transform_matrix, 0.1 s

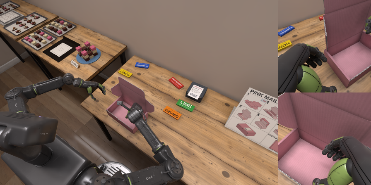R 457 -7 946, -16 45 -88, 99 9 -13, 58, tips 15 11 125, 21 83 126, 4 85 125, -13 84 122, -28 87 109. L 450 245 962, -16 -50 -85, -94 33 -2, 59, tips 15 -10 125, 21 -84 125, 4 -84 125, -12 -85 121, -28 -86 110. Base. Camera 97 -395 1842, 47 38 -80, 55 -83 -8
right matrix: -0.022 0.987 -0.156 0.457 0.889 0.091 0.449 -0.007 0.458 -0.129 -0.880 0.946; gripper: 0.058; thumb: 0.015 0.011 0.125; index: 0.021 0.083 0.126; middle: 0.004 0.085 0.125; ring: -0.013 0.084 0.122; little: -0.028 0.087 0.109
left matrix: -0.295 -0.942 -0.160 0.450 -0.797 0.335 -0.503 0.245 0.528 -0.021 -0.849 0.962; gripper: 0.059; thumb: 0.015 -0.010 0.125; index: 0.021 -0.084 0.125; middle: 0.004 -0.084 0.125; ring: -0.012 -0.085 0.121; little: -0.028 -0.086 0.110
base: 0.000 0.000 0.000

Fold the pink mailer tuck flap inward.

right matrix: 0.073 0.987 -0.146 0.456 0.816 0.025 0.577 -0.037 0.573 -0.161 -0.804 0.963; gripper: 0.059; thumb: 0.015 0.009 0.125; index: 0.021 0.084 0.126; middle: 0.004 0.084 0.125; ring: -0.013 0.085 0.122; little: -0.028 0.086 0.109
left matrix: -0.356 -0.920 -0.165 0.435 -0.849 0.392 -0.353 0.213 0.390 0.014 -0.921 0.963; gripper: 0.057; thumb: 0.015 -0.012 0.124; index: 0.021 -0.083 0.125; middle: 0.004 -0.083 0.126; ring: -0.012 -0.083 0.121; little: -0.028 -0.086 0.109
